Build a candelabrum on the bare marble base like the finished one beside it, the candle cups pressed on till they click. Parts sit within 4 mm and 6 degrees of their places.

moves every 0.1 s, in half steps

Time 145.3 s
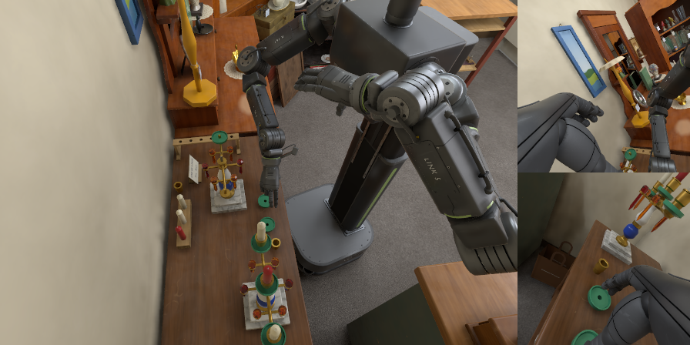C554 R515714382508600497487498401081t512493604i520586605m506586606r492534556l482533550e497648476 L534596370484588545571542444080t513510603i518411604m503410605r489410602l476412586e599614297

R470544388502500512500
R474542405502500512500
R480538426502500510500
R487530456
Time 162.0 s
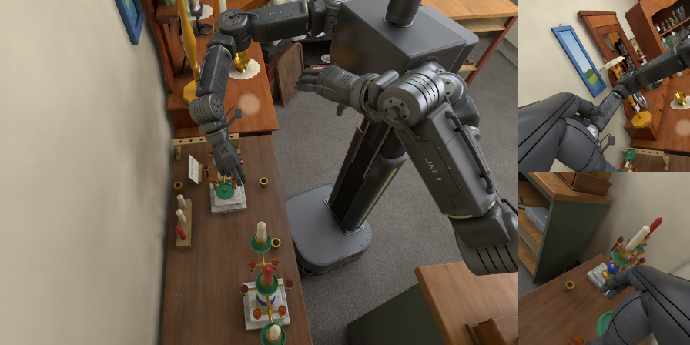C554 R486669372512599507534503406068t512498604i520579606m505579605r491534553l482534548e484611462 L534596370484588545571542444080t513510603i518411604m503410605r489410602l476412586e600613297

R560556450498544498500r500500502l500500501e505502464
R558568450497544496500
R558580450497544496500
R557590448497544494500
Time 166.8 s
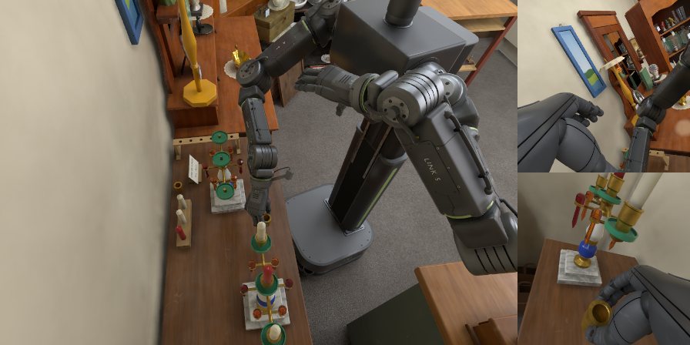C554 R504696350523597488455500411023t512519604i520555605m506555605r492534549l482534544e498644450 L534596370484588545571542444080t513510603i518411604m503410605r489410602l476412586e599613297

R444380539500498500500
R438384540
R431388542
R420398542500498500500t501513497r500501499l500501499
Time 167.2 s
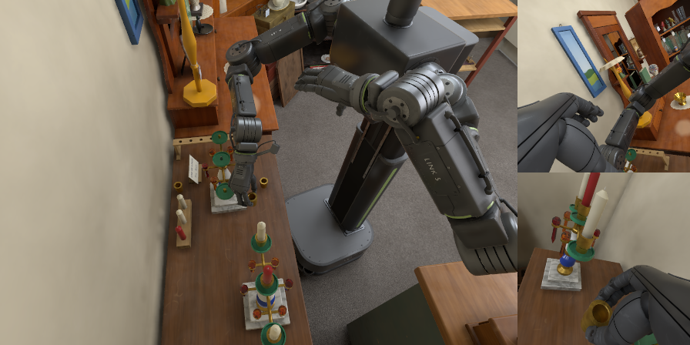C554 R495678356523597488456499410023t512519604i520555605m506555606r492535548l482534543e490633458 L534596370484588545571542444080t513510603i518411604m503410605r489410602l476412586e599614297

R406416542
R396440542500496500500
R400466539
R413490535
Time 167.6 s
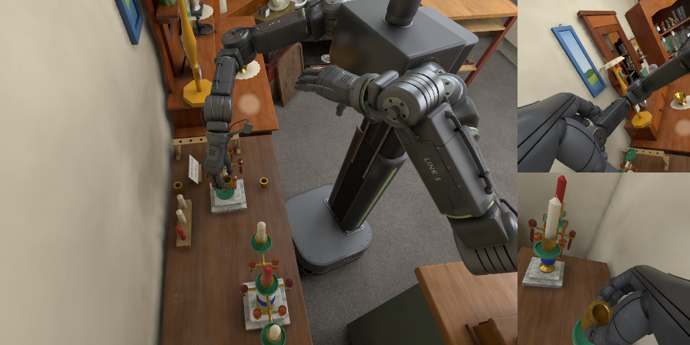C554 R476666364523597489458500409023t512519604i520555605m506555606r492535547l482535542e486625465 L534596370484588545571542444080t513510603i518411604m503410605r489410602l476412586e599614297

R443504523500498500500
R472512513
R493510505
hold
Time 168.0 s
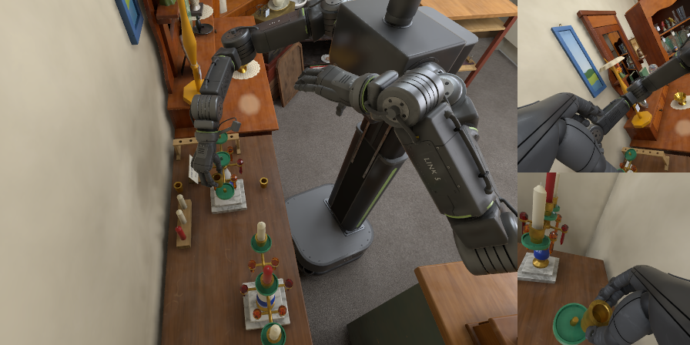C554 R470668366523597489459500409023t512519604i520555605m506555606r492535547l482535542e486625466 L534596370484588545571542444080t513510603i518411604m503410605r489410602l476412586e599613297

R500500502
hold
hold
R516498497501500506500
R527500493502500510500
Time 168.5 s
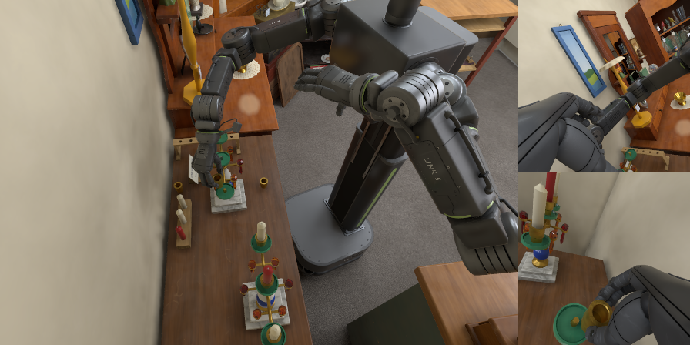C554 R470668366523597489458500409023t512519604i520555605m506555606r492535547l482535542e486625466 L534596370484588545571542444080t513510603i518411604m503410605r489410602l476412586e599613297

R531506490502500510500e500496492
R525512493501500508500e500498492
R516516497
R508518500
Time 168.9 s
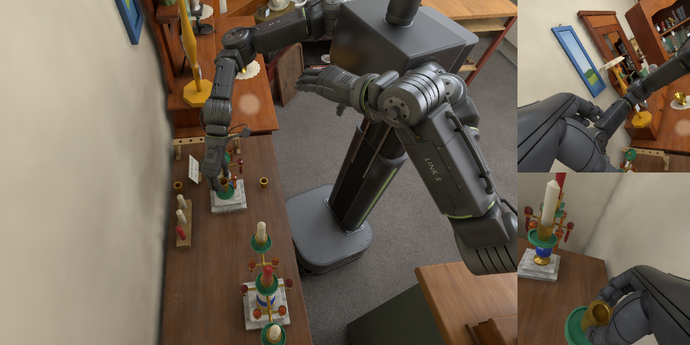C554 R475670364517598491458499409023t512519604i520555605m506555606r492535547l482535542e486625465 L534596370484588545571542444080t513510603i518411604m503410605r489410602l476412586e599613297

R502516502
R500514502
hold
hold
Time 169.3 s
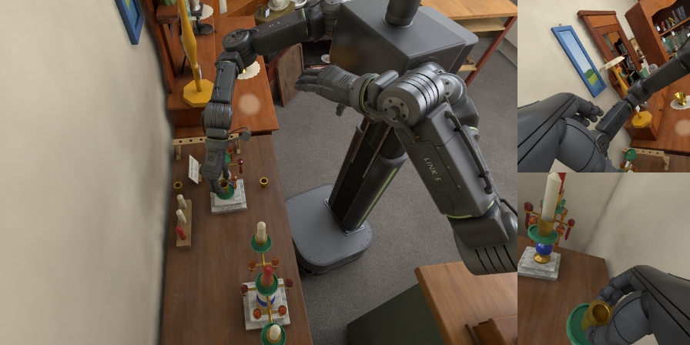C554 R475673364517598491458499409023t512519604i520555605m506555606r492535547l482535542e487626464 L534596370484588545571542444080t513510603i518411604m503410605r489410602l476412586e599613297

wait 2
Rt501507499i500497499m500496498
R501496504t501500500i500499500m500499500
Rt500499500i500501500m500501500
R501492504t500499500i500502500m500502500
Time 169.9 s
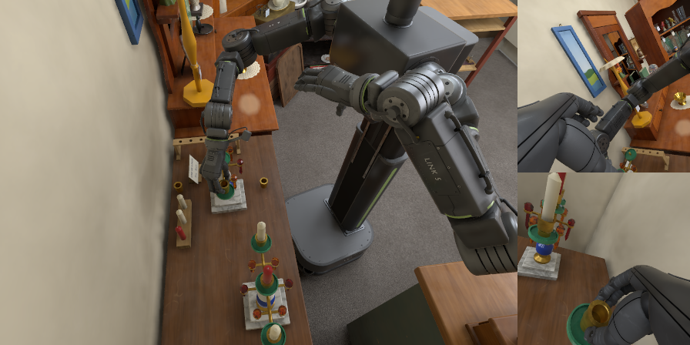C554 R475673364517598491459499409025t513517605i520556606m506555606r492535547l482535542e487626464 L534596370484588545571542444080t513510603i518411604m503410605r489410602l476412586e599613297

R499478504t499499500i500503500m500503500
R500460508t500498500i500503500m500503500
R521450526t500492500i500509500m500510500r500500502l500499503
R549454546500502498500t500488500i500514500m500515500r500499503
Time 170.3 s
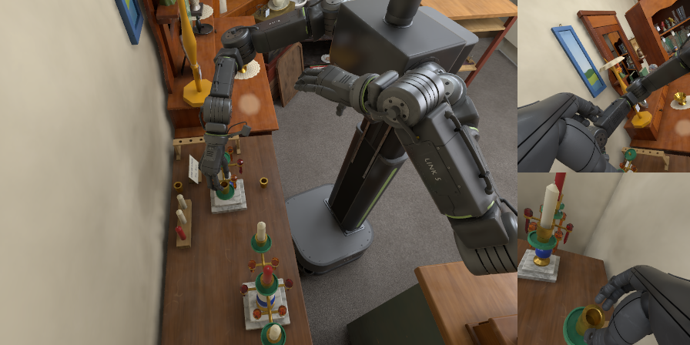C554 R474669365517598491458499409031t512516605i520559606m506559606r492535547l482535542e486624466 L534596370484588545571542444080t513510603i518411604m503410605r489410602l476412586e599613297

R579472564t500491500r500497504l501498505
R598496575t500496500r500499505l500499503e503506569
R603522582500500498500e510518573
R599546583499500496500r500501503l500500501e516528574
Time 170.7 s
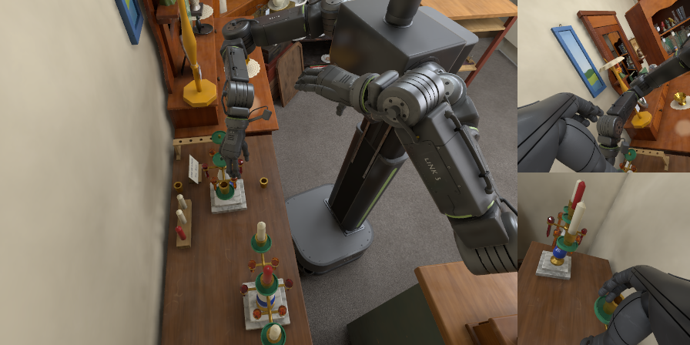C554 R490665377517598490457498410054t512506605i520572606m506573606r492534553l482533547e486625478 L534596370484588545571542444080t513510603i518411604m503410605r489410602l476412586e599613297

R587566581499502496500r500500502l501500501
R574586578l501500502
R559600574501502496500r500500501
R544610571
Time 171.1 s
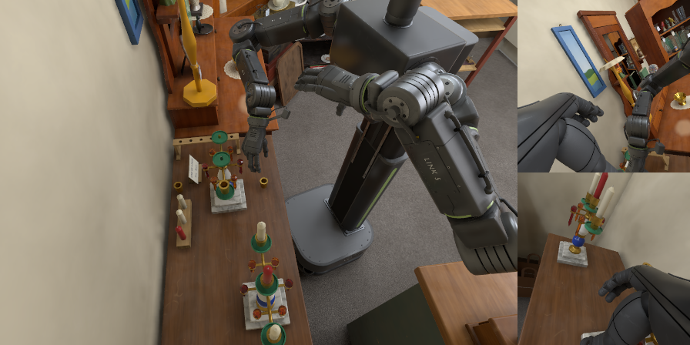C554 R504679390519598489456499410054t512506605i520572606m506573606r492534555l482533549e492633491 L534596370484588545571542444080t513510603i518411604m503410605r489410602l476412586e599614297

R525614567499502496500l500500501
R508618562499502496500
R486620558499502496500
R473618550499502496500e523518524
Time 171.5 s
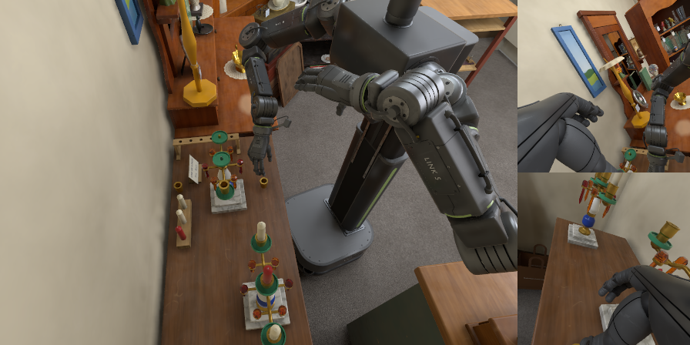C554 R506700401521597489455499411054t512506605i520572606m506573606r492534555l482533550e499640500 L534596370484588545571542444080t513510603i518411604m503410605r489410602l476412586e599614297

R474608535
R485592519500502498500
R497564507
R505538503
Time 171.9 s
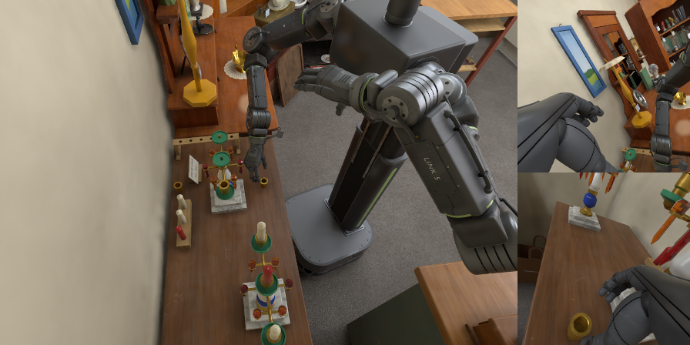C554 R503716405523597488454500411054t512506605i520572606m506573606r492534555l482533550e502644500 L533596370484588545571542444080t513510603i518411604m503410605r489410602l476412586e599614297

R504516501
hold
hold
hold
R506514499t500504500i500496500m500495500
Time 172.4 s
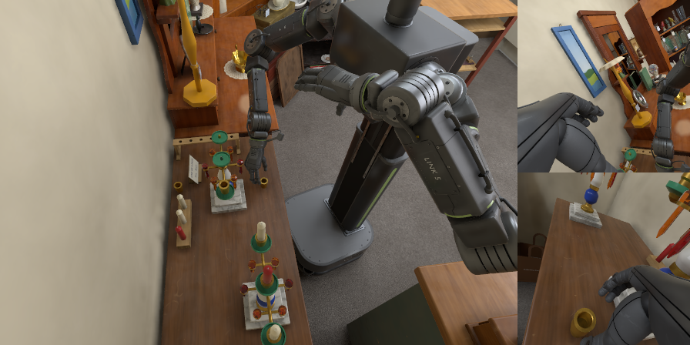C554 R503719406523597488454500411054t512506605i520572606m506573606r492534555l482533550e503646500 L534596370484588545571542444080t513510603i518411604m503410605r489410602l476412586e599614297

R509530496
R511540496t500504500i500496500m500495500
R509540496t500504500i500495500m500494500
R508530499t500504500i500495500m500494500
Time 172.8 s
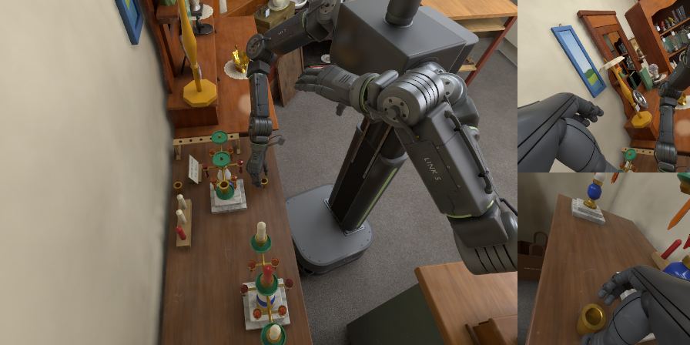C554 R505725405523597488454500411044t512510605i520568606m506567606r492534555l482533550e505649498 L534596370484588545571542444080t513510603i518411604m503410605r489410602l476412586e599614297

R508522500t500504500i500495500m500494500
R506510499t500504500i500494500m500494500
Rt500504500i500494500m500494500
Rt500505500i500494500m500494500
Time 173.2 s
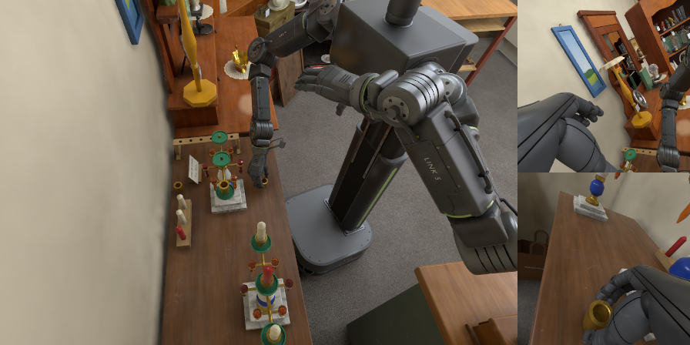C554 R506728404523597488454500411033t513515605i520561606m506560606r492534555l482533550e506651497 L534596370484588545571542444080t513510603i518411604m503410605r489410602l476412586e599614297

R500500502t500505500i500494500m500494500
Rt500505500i500494500m500494500
Rt500501500i500494500m500499499
Rt500503499i500498499m500497498
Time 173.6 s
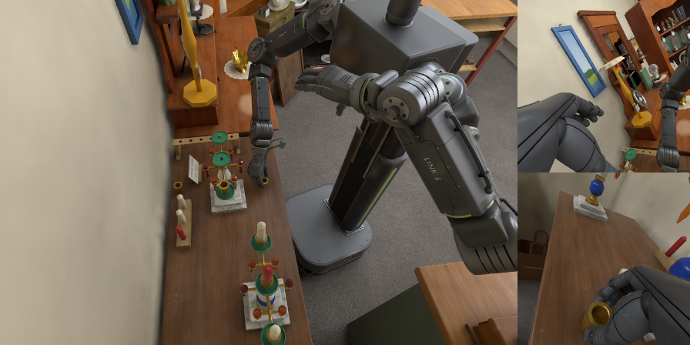C554 R505728404523597488454500411025t513517605i520554606m506555606r492534555l482533550e506651497 L534596370484588545571542444080t513510603i518411604m503410605r489410602l476412586e599614297

Rt500509498i499497499m499495498l500500499
Rt501514497i499496498m499493498r500500498l500500498
Rt501516497i499494499m499492498
R502496502t501515497r500500497l501500498
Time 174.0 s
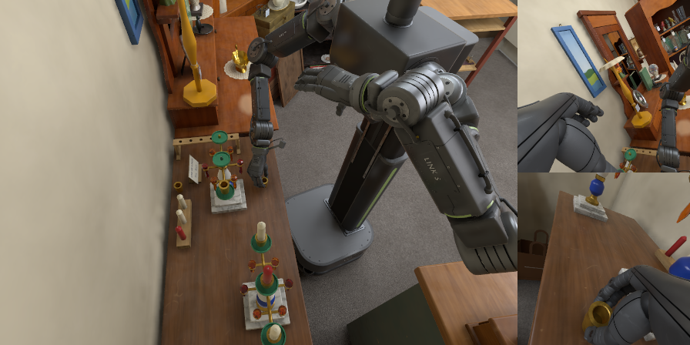C554 R505728404523597488454500411024t513518605i520554605m505555606r492534554l482533549e506651497 L534596370484588545571542444080t513510603i518411604m503410605r489410602l476412586e599614297

R502490502500502500500i499494498l501501498
R500468502500504500500m500492497r500500498
R500442502500510500500r500500498l500500498
R502410502500518500500
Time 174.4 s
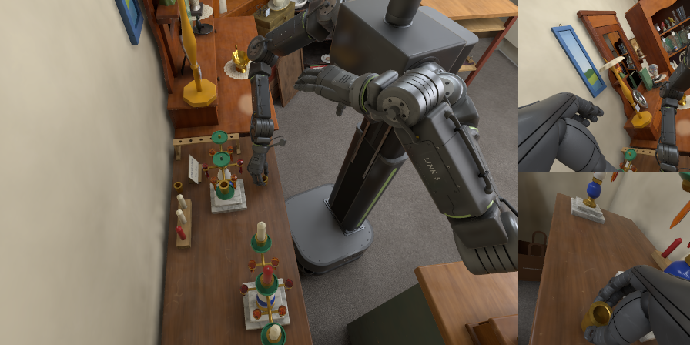C554 R505724404523597488452500412023t513518605i520554605m505555606r492534551l483534546e506650499 L533596370484588545571542444080t513510603i518411604m503410605r489410602l476412586e599614297

R501386504500526500500r500500498l500500498e498476533
R497372505498532500500e493472530
R489366504498536500500t500514497r500500498l500501498
R479368506500538500500
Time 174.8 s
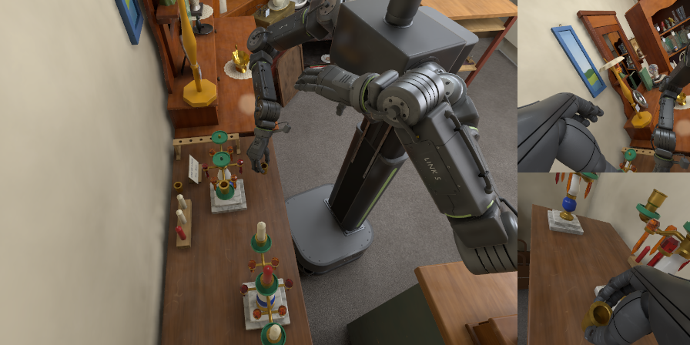C554 R505703405520597483437500423023t513518605i520554605m505555606r492534549l482534544e505646504 L534596370484588545571542444080t513510603i518411604m503410605r489410602l476412586e599614297

R469370506500536500500
R460374502500534500500r500501499l500501499
R448380496500532500500
R430392487500528500500e461458477
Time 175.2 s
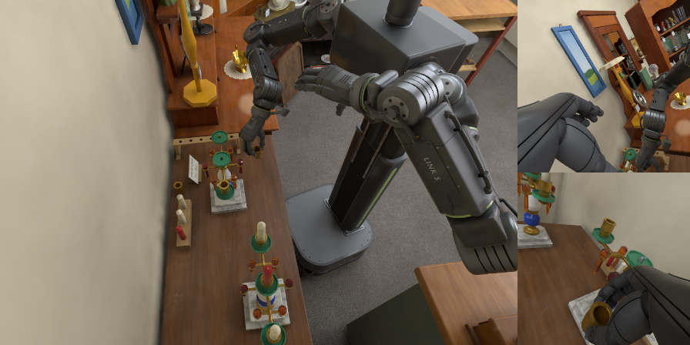C554 R498680405516597480422500438023t512518605i520554605m505555606r492535548l482535543e501640505 L534596370484588545571542444080t513510603i518411604m503410605r489410602l476412586e599614297

R415406482500524502500
R400422476498520502500r499501499
R395436473498520502500
R403454472498518500500
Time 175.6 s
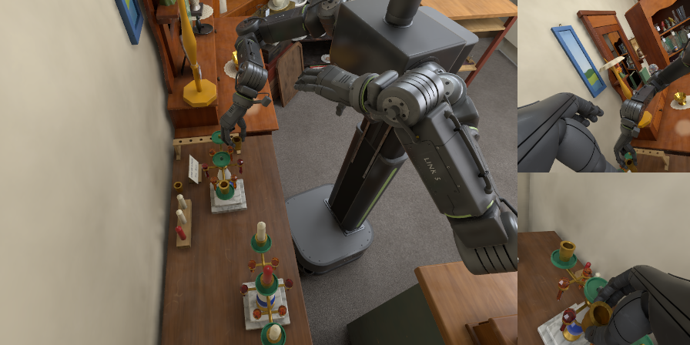C554 R480666401512597477414499449023t512518605i520554605m505555606r491535547l482535543e495634499 L533596370484588545571542444080t513510603i518411604m503410605r489410602l476412586e599614297

R421470472500516500500
R449488479500512500500
R473502487
R491506494
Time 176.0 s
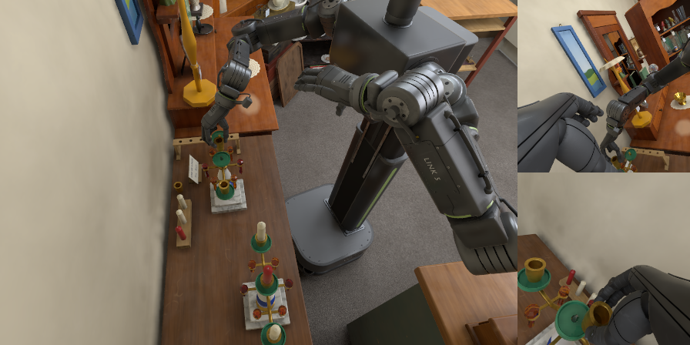C554 R470662397511597477410500456023t512518605i520554605m505555606r491535547l482535543e492632493 L533596370484588545571542444080t513510603i518411604m503410605r489410602l476412586e599613297

R498502498500502500500
R502500502
hold
hold
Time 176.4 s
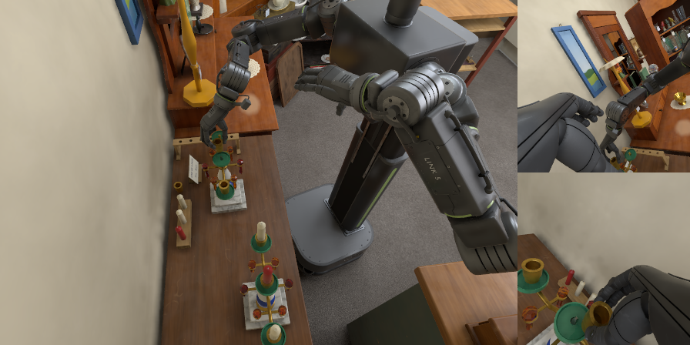C554 R469663397511597477410500457023t512518605i520554605m505555606r491535547l482535543e492633492 L534596370484588545571542444080t513510603i518411604m503410605r489410602l476412586e599613297

hold
hold
R505498493505500503500e491488487
R507498484509500506500e485482474
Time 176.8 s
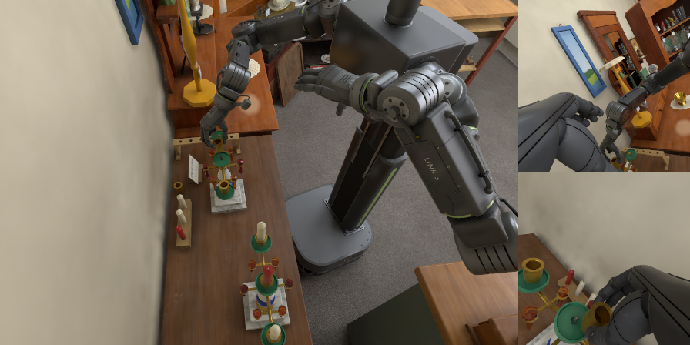C554 R469663396511597477410500457023t512518605i520554605m505555606r491535547l482535543e492632492 L534596370484588545571542444080t513510603i518411604m503410605r489410602l476412586e599613297

R510500478512500510500e482482461
R512502475514500510500e482480457
R512506477512500508500e485482462
R509510484509500506500e489486465
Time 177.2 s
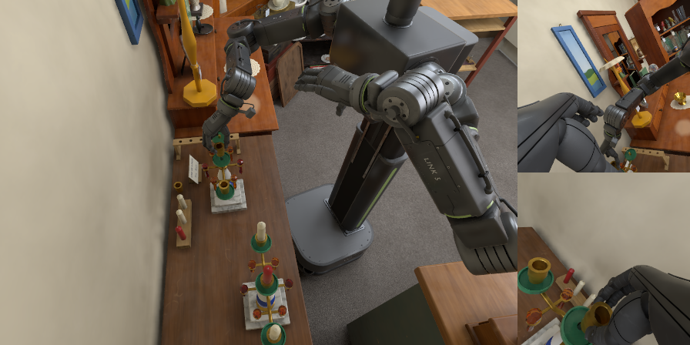C554 R470664392506599485410499457023t512518605i520554605m505555606r491535547l482535543e489629485 L534596370484588545571542444080t513510603i518411604m503410605r489410602l476412586e599614297

R505514493507500505500e494492479
R504516497e496494491
R502516502e496490499
R501514504e496488501
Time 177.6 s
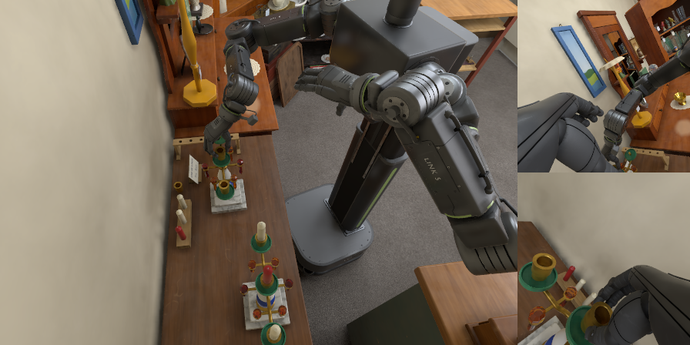C554 R471667391504599488410498457023t512518605i520554605m505555606r491535547l482535543e488627483 L534596370484588545571542444080t513510603i518411604m503410605r489410602l476412586e599613297

R501508504e498494500
Re498494500
hold
hold
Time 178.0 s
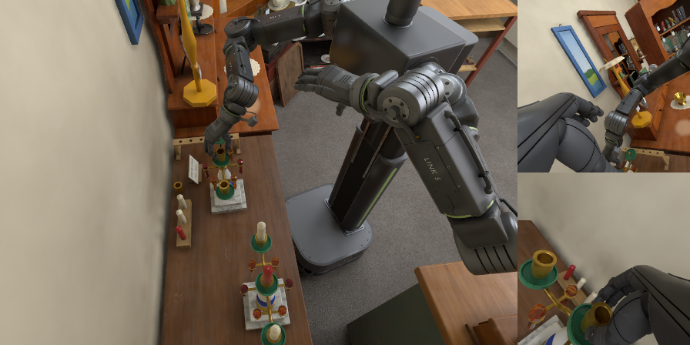C554 R471668391503599488410498457023t512518605i520554605m505555606r491535547l482535543e487626483 L534596370484588545571542444080t513510603i518411604m503410605r489410602l476412586e599614297

hold
Rt500507499i499497500m500496499
R500496502t501500500i500499500m500499500e496488501
Rt500499500i500501500m500501500
R500494502t500499500i500502500m500502500
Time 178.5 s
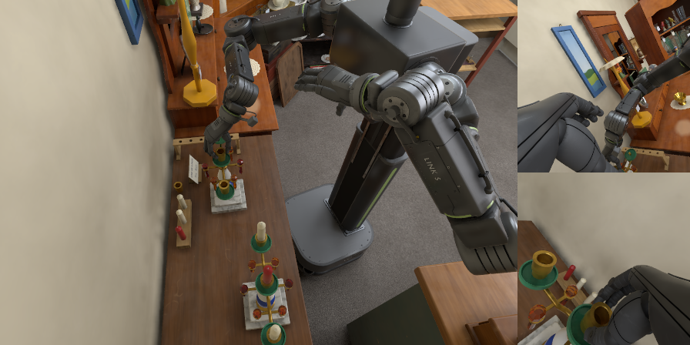C554 R471668391503599488410498457026t513517605i520554605m505555607r491535547l482535543e487625483 L534596370484588545571542444080t513510603i518411604m503410605r489410602l476412586e599614297

R503486504t500499500i500503500m500503500
R501476504t500498500i500503500m500503500e494480503
R501472506t500493500i500509500m500510499r500500502l500499503e493470503
R499472506t500490500i500513500m500513499r500499503e492466501
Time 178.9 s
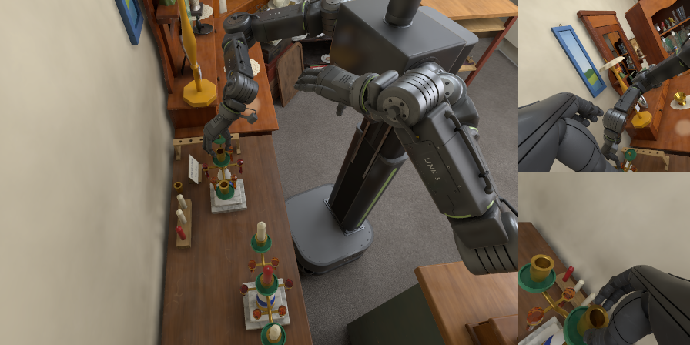C554 R471665391503599488410498457033t512514605i520559605m505560606r491535547l482535543e486622483 L534596370484588545571542444080t513510603i518411604m503410605r489410602l476412586e599613297

R501478504t500493500r500498504l501498505e493468503
R501484504t500497500i500507500r500499504l500499503e494474501
Rr500500503l500500502e496484501
Rr500500503l500500501
